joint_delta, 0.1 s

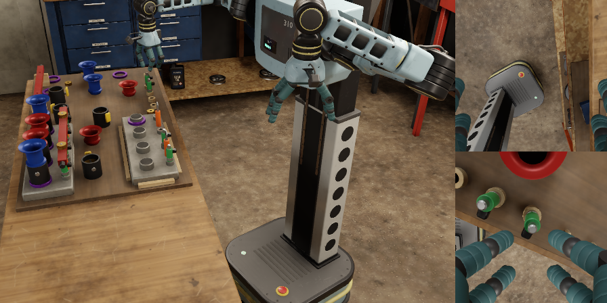R joints 106 116 -108 113 -98 89 -99, 285 -533 957, 0 0 -100, 12 -99 0, 29, tips 18 -23 131, 19 22 131, -19 23 131, -19 -23 131. L joints 129 82 -99 117 -70 114 9, 355 352 1170, 0 0 -100, 87 -50 0, 112, tips 19 66 131, 19 -66 131, -19 -66 131, -19 66 131. Torso joints 733. Base. Camera 1055 1070 1702, -48 -69 -54, -82 57 1

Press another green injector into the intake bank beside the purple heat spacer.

R494498484495495479498501t500500500i500500500m500500500r500500500 B500500500
